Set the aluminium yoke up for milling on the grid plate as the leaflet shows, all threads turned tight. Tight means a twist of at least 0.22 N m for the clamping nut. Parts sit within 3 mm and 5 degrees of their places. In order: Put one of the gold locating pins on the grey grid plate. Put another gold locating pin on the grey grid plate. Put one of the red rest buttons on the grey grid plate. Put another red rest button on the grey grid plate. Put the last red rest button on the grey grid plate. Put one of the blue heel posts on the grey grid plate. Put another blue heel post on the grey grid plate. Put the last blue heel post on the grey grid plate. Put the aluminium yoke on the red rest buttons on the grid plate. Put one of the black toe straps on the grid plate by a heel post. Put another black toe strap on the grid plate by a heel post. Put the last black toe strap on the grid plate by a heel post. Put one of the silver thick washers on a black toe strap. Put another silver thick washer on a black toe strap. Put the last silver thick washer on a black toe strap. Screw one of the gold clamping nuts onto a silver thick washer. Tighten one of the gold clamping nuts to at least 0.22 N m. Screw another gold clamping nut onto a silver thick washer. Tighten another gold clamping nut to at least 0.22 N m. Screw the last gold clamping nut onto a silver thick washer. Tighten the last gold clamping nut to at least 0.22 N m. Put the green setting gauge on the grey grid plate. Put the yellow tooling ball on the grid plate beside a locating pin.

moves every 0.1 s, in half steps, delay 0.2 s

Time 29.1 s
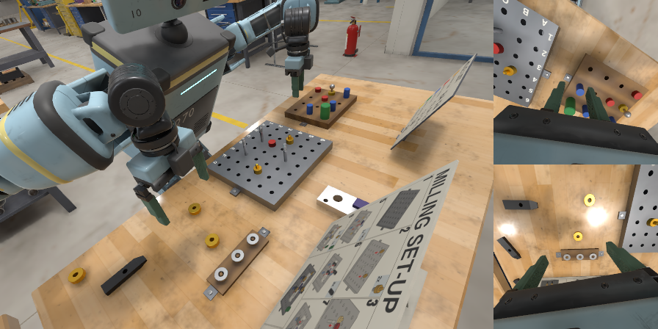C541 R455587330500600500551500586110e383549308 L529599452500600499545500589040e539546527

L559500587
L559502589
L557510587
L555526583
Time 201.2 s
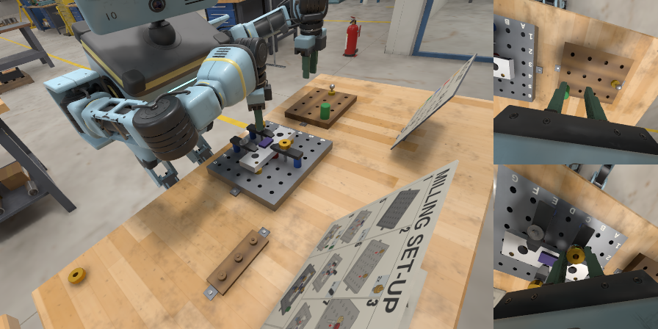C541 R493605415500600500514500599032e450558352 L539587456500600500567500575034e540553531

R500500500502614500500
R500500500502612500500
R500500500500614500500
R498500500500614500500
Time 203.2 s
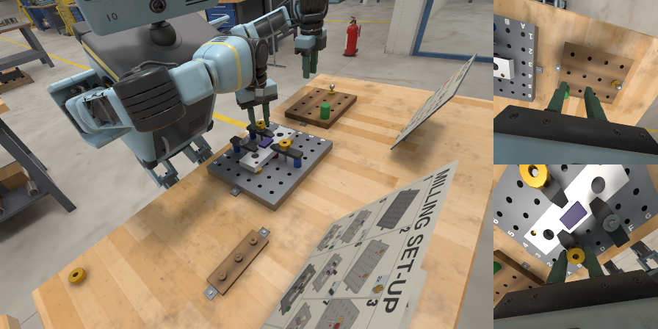C541 R494605415500600500402500478032e448543354 L539587456500600500567500575034e540553531

hold
hold
R498500502500500500510
hold
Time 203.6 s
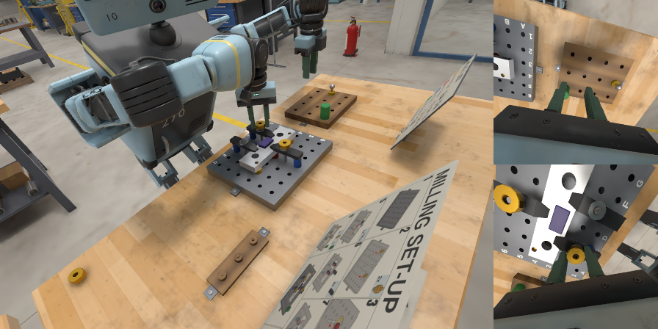C541 R494605415500600500400500508032e448541354 L539587456500600500567500575034e540553531

hold
hold
R500502500500472500500
R500500500500428500500
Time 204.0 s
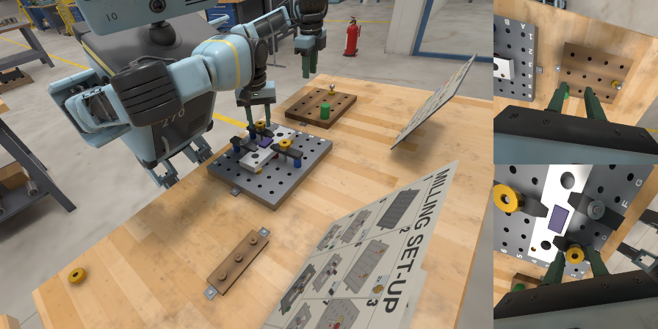C541 R493605415500600500400500508042e448541354 L539587456500600500567500575034e540553531

R500500500500400500500
R500500500500392500500
R500500500500390500500
R502500500500388498500e500510496
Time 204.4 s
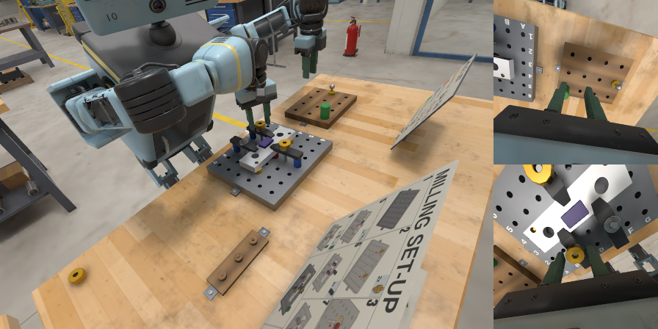C541 R493605415500600500412500453042e448544353 L539587456500600500567500575034e540553531

R500500500500390500500
R500500500500390500500
R500500500500388500500
R500500500500388500500
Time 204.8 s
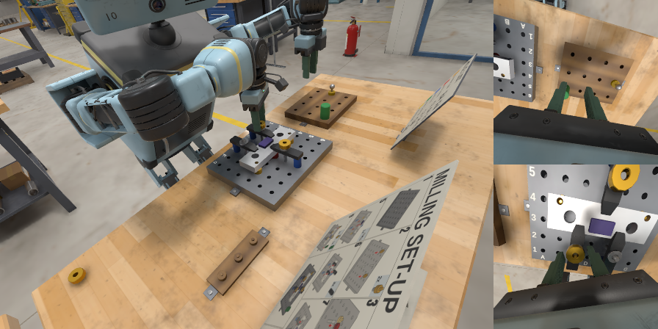C541 R493605415500600500477500403042e449547353 L539587456500600500567500575034e540553531

R500500502500390500500
R500500500500390500500
R500500500500388500500
R500500500500388500500
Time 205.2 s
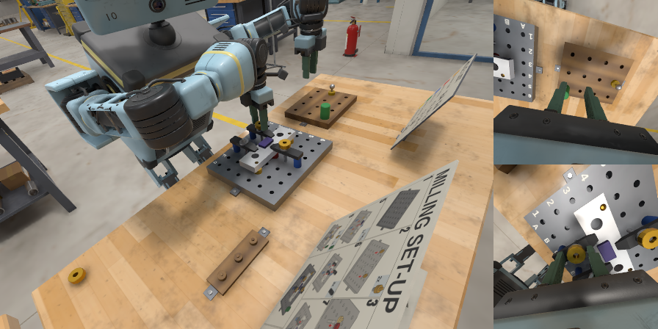C541 R493605415500600500558500419042e450551352 L539587456500600500567500575034e540553531

R500500500500388500500e502504502
R500500500500390498500
R500500500500390498500
R500500500500390500500
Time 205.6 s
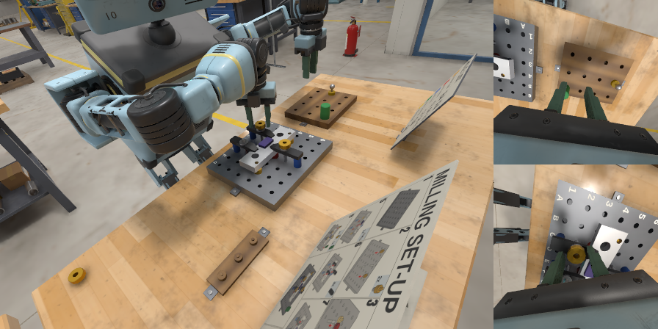C541 R493605415500600500600500490042e450554352 L539587456500600500567500575034e540553531

R500500500498390500500
R500500500498388500500
R500500500500388500500
R500500500500390500500
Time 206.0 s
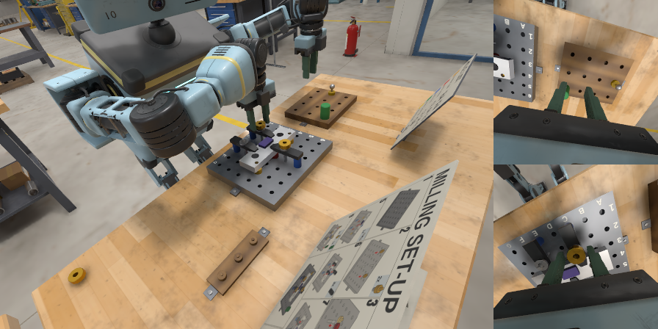C541 R493605415501600500573500568042e450556352 L539587456500600500567500575034e540553531

R500500500498390500500
R500500500498388500500
R500500500500406500500
R500500500500436500500
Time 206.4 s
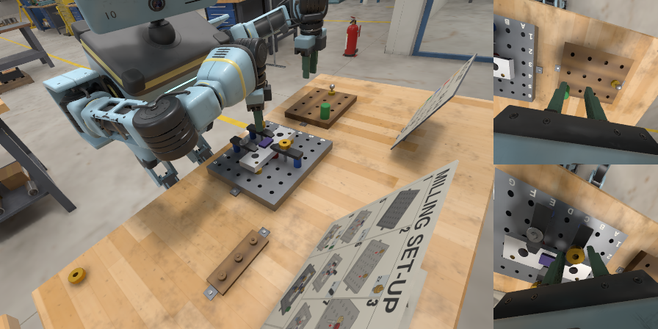C541 R493605415500600500498500600042e450558352 L539587456500600500567500575034e540553531

R500500500500466500479
hold
R500500500500498500500
hold
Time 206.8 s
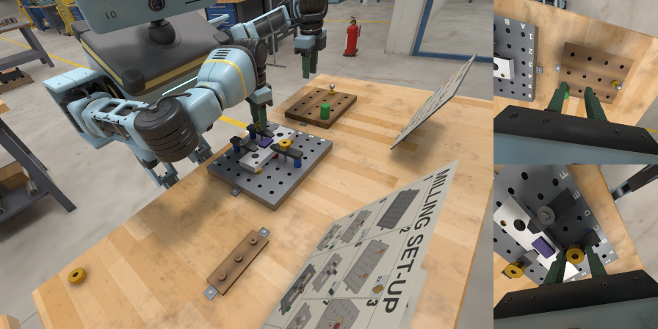C541 R494605415500600500457500590033e450560352 L539587456500600500567500575034e540553531

R500500502500526500500
R500500502500572500500e498488498
R500500502500604500500
R500500502502614500500
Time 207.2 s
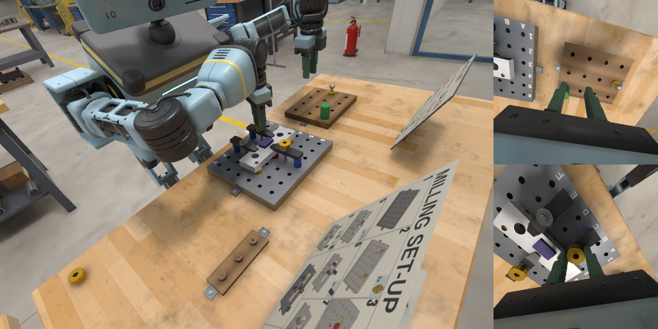C541 R494605415501600500471500596032e450559352 L539587456500600500567500575034e540553531

R500500502502614500500
R500500502502614500500
R500500500502614500500
R500500500502616500500
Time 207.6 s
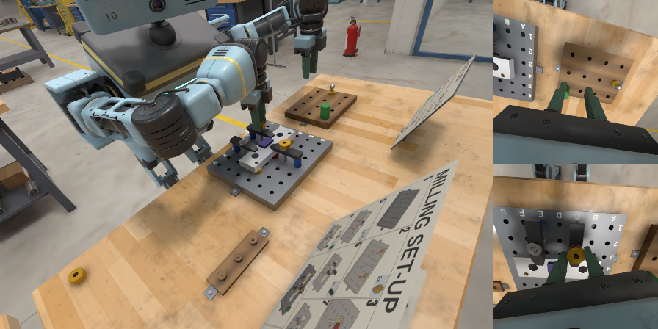C541 R494605415500600499553500585032e450557352 L539587456500600500567500575034e540553531

R500500500502616500500
R498500500502614500500
R498500500502614498500
R498500500500614500500
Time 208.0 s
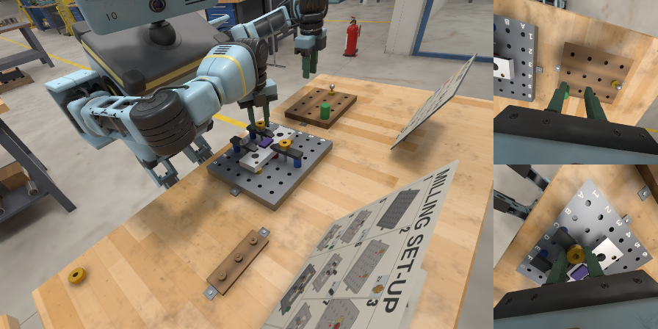C541 R494605415500600500599500513032e450555352 L539587456500600500567500575034e540553531

R498500500500614500500
R498500500500614500500e496484498
R498500500500614500500
R498500500500614500500
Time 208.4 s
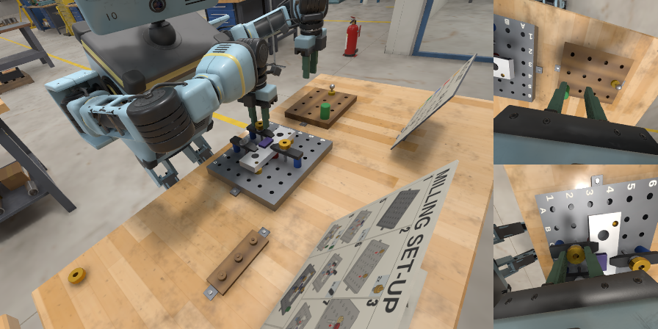C541 R494605415500600500574500432032e450553352 L539587456500600500567500575034e540553531

R498500500500614500500
R496500500500614500500
R496502502500614500500
R496502502500614500500
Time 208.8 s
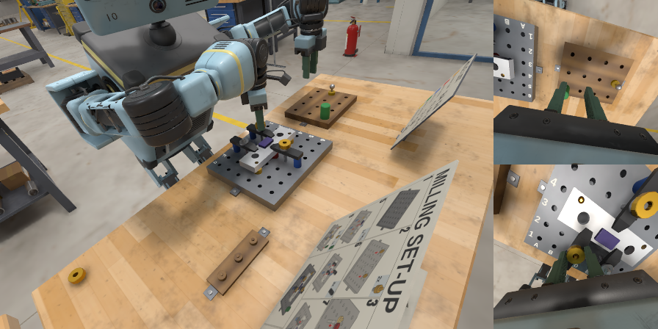C541 R494605415500600500496500400032e449550353 L539587456500600500567500575034e540553531

R496502502500614500500e496478502
R496502502502614500500
R498502502502614500500
R498502502502614500500
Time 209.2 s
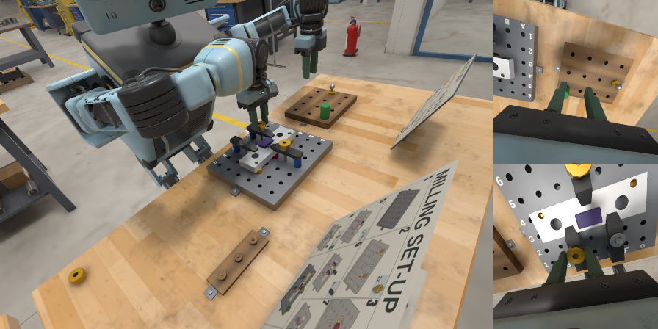C541 R494605415500600500421500439032e449546353 L539587456500600500567500575034e540553531

R498502502500588500500
R498502502500542500500
hold
hold
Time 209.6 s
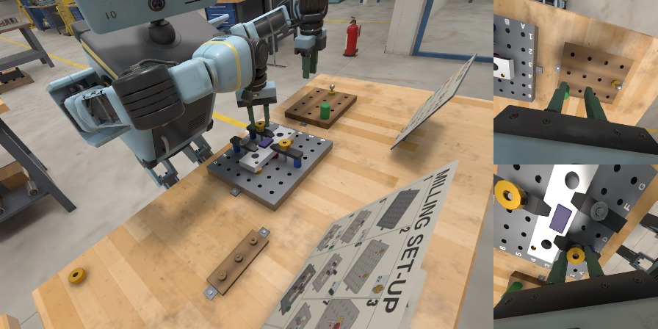C541 R494605415500600500400500506032e448542354 L539587456500600500567500575034e540553531

R498502502500498500510
hold
hold
hold
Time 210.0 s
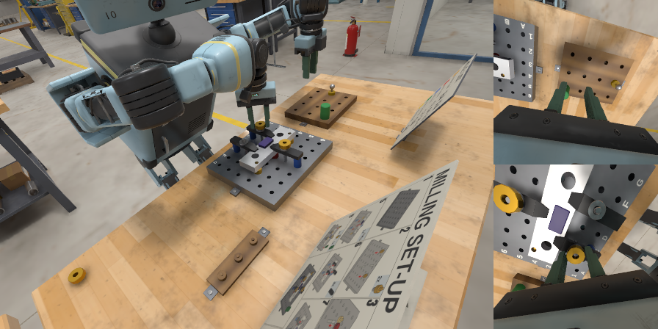C541 R494605415500600500400500508041e448542354 L539587456500600500567500575034e540553531

R500500500500492500500
R500500500500454500500
R500500500500412500500
R500498500500392500500
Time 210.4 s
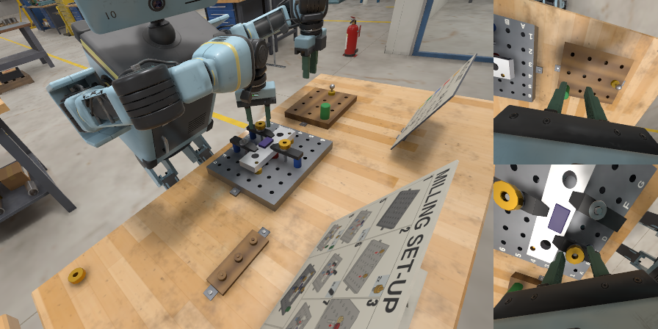C541 R493605415500600500400500500042e448542354 L539587456500600500567500575034e540553531

R500498498500388500500
R500500500500388500500e500512496
R500500500500390500500
R500500502500390500500
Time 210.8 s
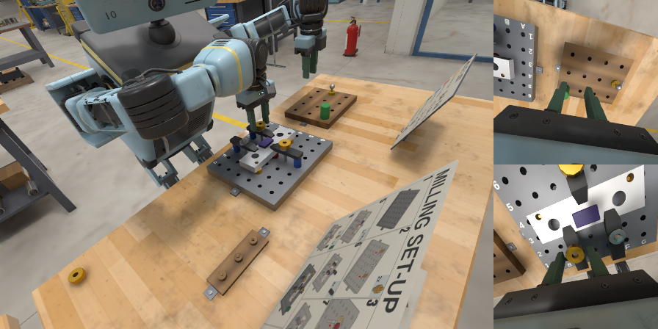C541 R493605415500600500431500428042e449547353 L539587456500600500567500575034e540553531

R502500500500388500500
R500500500500388500500
R500500500500390498500
R500500500500390498500
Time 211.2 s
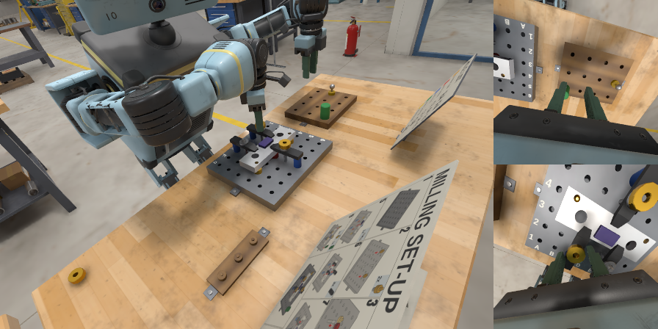C541 R494605415500600500509500400042e449550353 L539587456500600500567500575034e540553531

R500500500500388500500
R500500500500388500500e502504502
R500500500500388500500
R500500500498390500500
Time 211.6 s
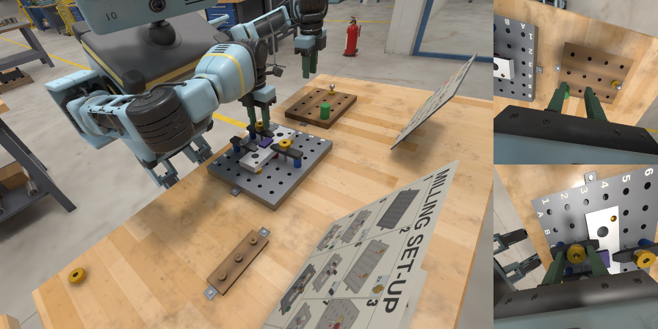C541 R493605415500600500581500441042e450553352 L539587456500600500567500575034e540553531

R500502500498390500500
R500500500500390500500
R500500500500390500500
R500500500500390500500
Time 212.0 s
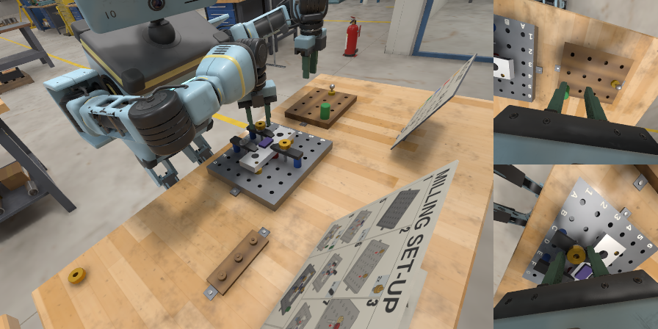C541 R493605415500600500598500521042e450555352 L539587456500600500567500575034e540552531

R500500500500390500500
R500500500500388500500
R500500500498388500500
R500500500498388500500
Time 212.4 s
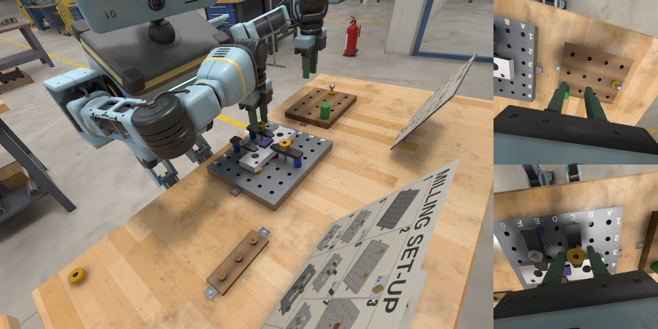C541 R493605415500600500549499587042e450557352 L539587456500600500567500575034e540552531

R500500500500394500500
R500500500500420500500
R500500500500452500479
R500500500500476500500
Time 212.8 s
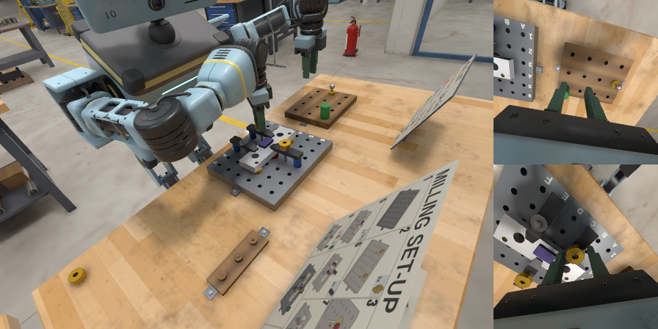C541 R493605415500600500471500596042e450559352 L539587456500600500567500575034e540552531

hold
hold
R500500502500508500500
R500500502500548500500
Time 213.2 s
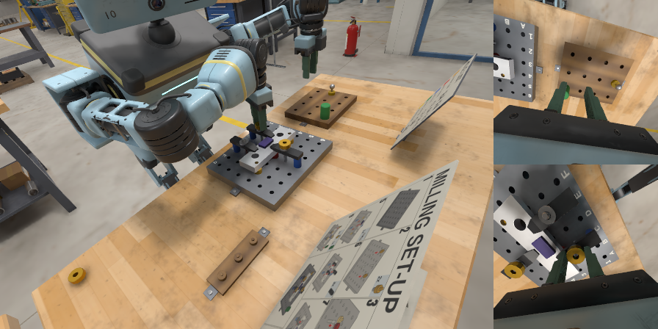C541 R493605415500600500456500590032e450560352 L539587456500600500567500575034e540552531

R500500502500590500500e498488498
R500500502500606500500
R500500502500610500500
R500500502502610500500
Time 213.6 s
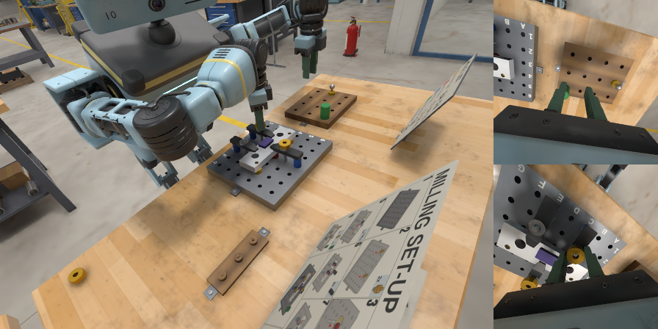C541 R493605415500600500501500600032e450559352 L539587456500600500567500575034e540553531

R500500500502610500500
R500500500502610500500
R500500500502610500500
R500500500502608500500
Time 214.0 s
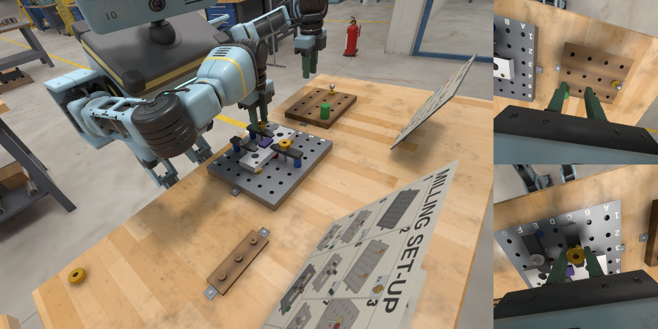C541 R494605415500600500575500566032e450557352 L539587456500600500567500575034e540553531

R498500500502608500500
R498500500500610500500
R498500500500610500500e498486500
R498500500500612500500
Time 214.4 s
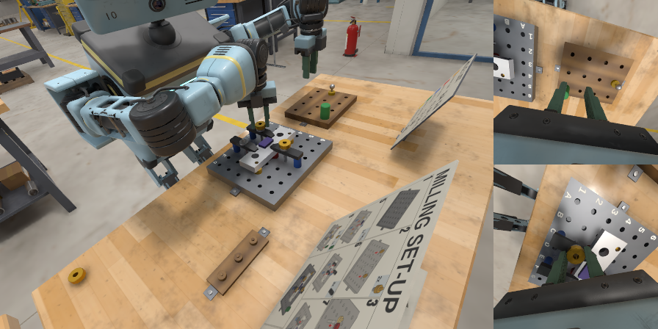C541 R494605415500600500599500489032e450556352 L539587456500600500567500575034e540553531

R498500500500610500500
R498500500500610500500
R498500500500608500500
R496500500500610500500
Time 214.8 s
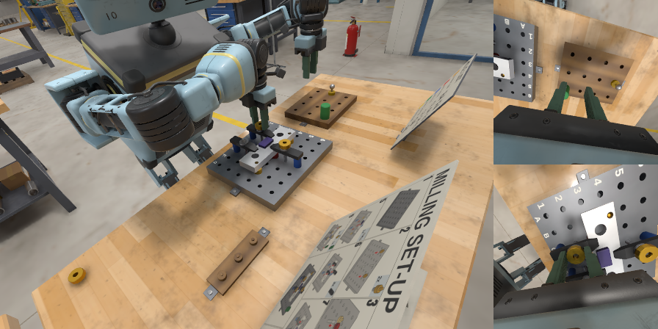C541 R494605415500600500558500418032e450553352 L539587456500600500567500575034e540553531

R496500500500610500500e496482500
R496500502500610500500
R496500502500610500500
R496500502502610500500
